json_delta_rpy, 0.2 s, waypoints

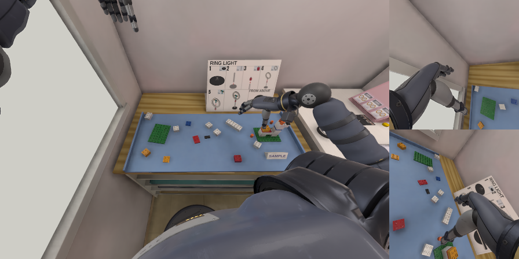R 364 -414 1048, 8 -1 -100, 92 40 7, 96, tips 15 -12 123, 21 106 124, 4 106 125, -13 107 122, -28 104 102. L 649 -45 1361, 0 0 -100, -98 -18 0, 96, tips 15 12 123, 21 -106 124, 4 -106 125, -13 -107 122, -28 -104 102. Head -24 53. Camera 118 -30 1479, 55 -24 -80, -40 -92 0

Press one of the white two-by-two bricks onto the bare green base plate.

{"right": {"position": {"x": -12.0, "y": -2.8, "z": -0.6}, "rotation": {"roll": 0.2, "pitch": 3.2, "yaw": 0.1}, "thumb": {"thumb_x": -0.1, "thumb_y": 0.1, "thumb_z": 0.0}, "index": {"index_x": 0.0, "index_y": -0.1, "index_z": 0.0}, "ring": {"ring_x": 0.0, "ring_y": -0.1, "ring_z": 0.0}}, "left": {"position": {"x": 0.3, "y": 0.3, "z": -0.1}}}
